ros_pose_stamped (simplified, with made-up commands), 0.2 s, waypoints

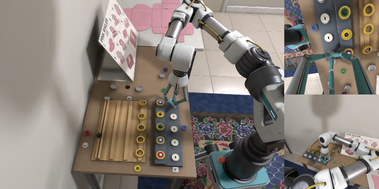R 401 -212 46, 0 0 -100, 64 -77 0, 9, tips 0 -11 200, 9 5 200, -9 5 199. Camera 651 394 907, -10 -61 -79, -99 14 2
pose: {position: {x: 0.4014, y: -0.2115, z: 0.0457}, orientation: {x: -0.940, y: -0.341, z: 0.001, w: 0.001}}
gripper: {position: 0.0088}
thumb: {thumb_x: 0.0000, thumb_y: -0.0109, thumb_z: 0.1998}
index: {index_x: 0.0094, index_y: 0.0054, index_z: 0.1997}
middle: {middle_x: -0.0095, middle_y: 0.0049, middle_z: 0.1994}

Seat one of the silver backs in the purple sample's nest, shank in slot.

pose: {position: {x: 0.4011, y: -0.2120, z: 0.0437}, orientation: {x: -0.963, y: -0.270, z: -0.002, w: -0.002}}
gripper: {position: 0.0092}
thumb: {thumb_x: 0.0000, thumb_y: -0.0108, thumb_z: 0.1998}
index: {index_x: 0.0096, index_y: 0.0053, index_z: 0.1996}
middle: {middle_x: -0.0098, middle_y: 0.0050, middle_z: 0.1995}
